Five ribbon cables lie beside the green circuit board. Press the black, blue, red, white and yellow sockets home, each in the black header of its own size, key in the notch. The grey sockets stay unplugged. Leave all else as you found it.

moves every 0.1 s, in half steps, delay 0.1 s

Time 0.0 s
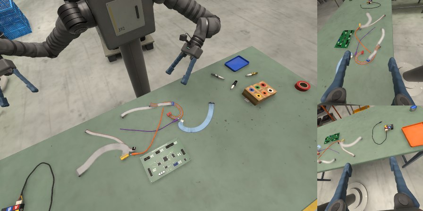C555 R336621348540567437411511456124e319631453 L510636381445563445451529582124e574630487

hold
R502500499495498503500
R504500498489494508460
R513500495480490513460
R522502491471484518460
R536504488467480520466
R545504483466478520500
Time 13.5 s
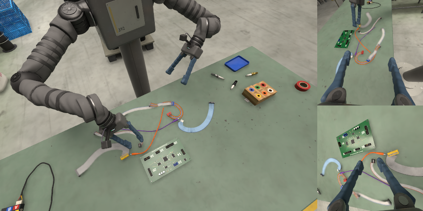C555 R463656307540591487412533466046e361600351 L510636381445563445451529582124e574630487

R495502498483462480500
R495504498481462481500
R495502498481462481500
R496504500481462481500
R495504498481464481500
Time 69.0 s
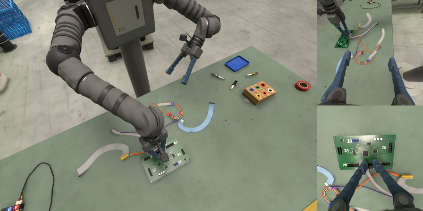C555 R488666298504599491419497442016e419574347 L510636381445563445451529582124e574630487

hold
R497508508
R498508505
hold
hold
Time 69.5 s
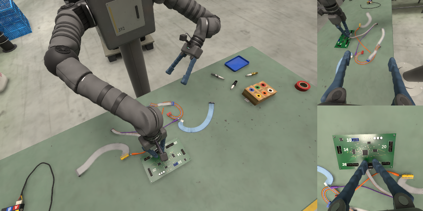C555 R487667299504599490419498442016e417574346 L510636381445563445451529582124e574630487

R500510500508500507500
R502512499516500514500
R503512496518502517500
R504512495515502515500
R504510498
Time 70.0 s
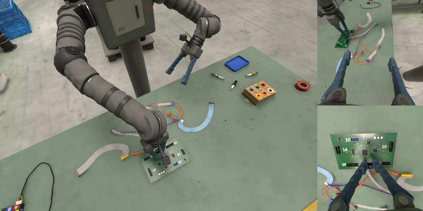C555 R487667299499600497419497442016e425577348 L510636381445563445451529582124e574630487

hold
hold
hold
R501508502500498500490
hold
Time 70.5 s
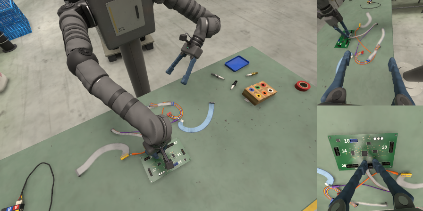C555 R488668298495600501418496442016e430580351 L510636381445563445451529582124e574630487

hold
R501512502
R501516502
R501520502
R501524502
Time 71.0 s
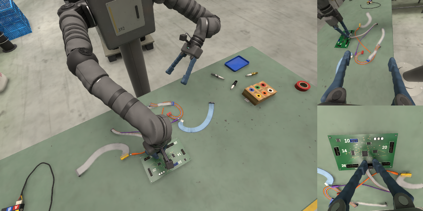C555 R488668298495600500419496442016e430580351 L510636381445563445451529582124e574630487

R499528503
R499530503
hold
hold
hold
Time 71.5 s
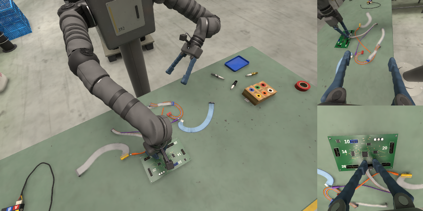C555 R488668298495600500418496442016e431581351 L510636381445563445451529582124e574630487

hold
hold
R497528506
R497530506
R497534506
R497536506
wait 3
R497528506
R498518505
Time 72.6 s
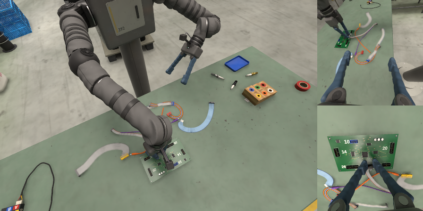C555 R488668298495600500418496442016e431581351 L510636381445563445451529582124e574630487

R497510504
R499502503
R499500503
R499500503503500501510
R499500503503500501504
hold
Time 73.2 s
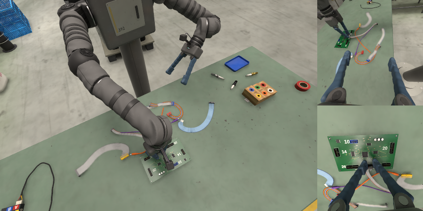C555 R488668298495600501418496442016e431581351 L510636381445563445451529582124e574630487

hold
hold
hold
hold
R500494500
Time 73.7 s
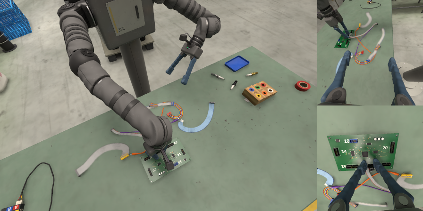C555 R488668298495600501418496442020e431581351 L510636381445563445451529582124e574630487

R500488500
R500480500
R500478500
R500482500
hold
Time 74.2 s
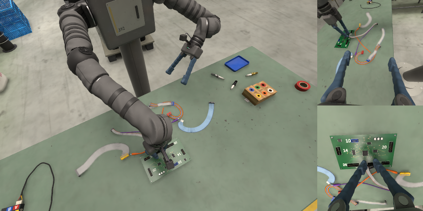C555 R488666298495600501419496442020e431579351 L510636381445563445451529582124e574630487

hold
hold
hold
hold
R500502500499500498504
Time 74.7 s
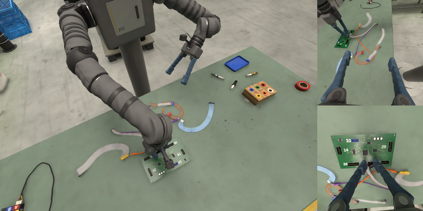C555 R488665298495600501419496442020e431578351 L510636381445563445451529582124e574630487

R498502501498498492500
R497500499496498484500
R496500500495496478500
R498498501495496473500
R496500502497496472500
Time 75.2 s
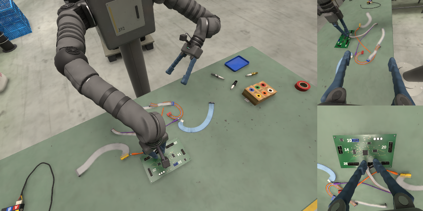C555 R487665298503600499419502441020e423576348 L510636381445563445451529582124e574630487

R496500502497498472500
R496500502498498474500
R499500503496498475500
R499500503496496475500
R497502504495496473500
